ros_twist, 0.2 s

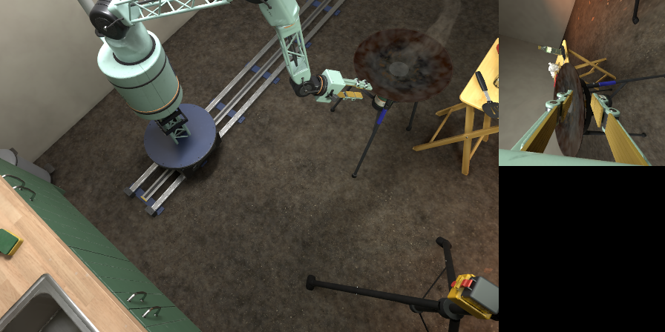R 736 -748 791, 79 -37 -49, -44 20 -87, 50. Base. Camera -124 -1192 1981, 18 37 -91, 78 -61 -10

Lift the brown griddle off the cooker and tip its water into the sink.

twist: {linear: {x: 0.025, y: 0.000, z: -0.051}, angular: {x: -0.31, y: -0.31, z: 0.45}}
gripper: {position: 0.050}
cmd_vel: {linear: {x: 0.000, y: 0.000}, angular: {z: 0.00}}
